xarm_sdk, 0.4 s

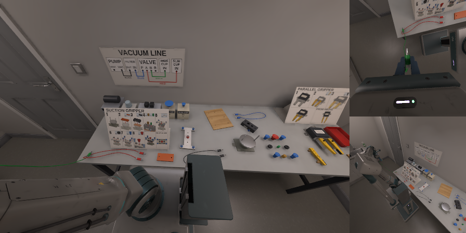R 521 -60 455, -3 -23 -97, -99 14 0, 14. Base. Head -87 48. Camera -72 72 788, 3 -66 -75, -100 -5 0
arm.set_servo_cartesian([520.5, -59.8, 455.3, 180.0, -13.2, -97.8])
arm.set_gripper_position(106)
base.move(0.0, 0.0, 0.0)
head.move(-87.0, 48.4)

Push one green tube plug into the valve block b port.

arm.set_servo_cartesian([521.8, -98.0, 467.6, 180.0, -13.2, -97.8])
arm.set_gripper_position(0)
base.move(0.2, 0.0, 0.0)
